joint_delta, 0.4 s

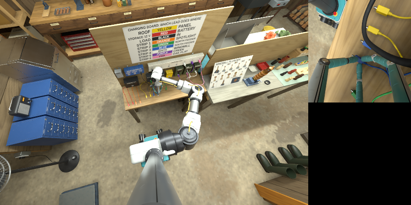R joints 70 40 -79 96 85 -96 60, 544 -185 20, -21 1 -98, 97 -7 -21, 10, tips 0 -11 198, 10 5 199, -10 5 199. Torso joints 428. Base. Camera 39 -21 1048, 36 -9 -93, -24 -97 0

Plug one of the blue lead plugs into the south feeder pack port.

R486526513512542489546490t500500500i495499499m505499499 B500500500
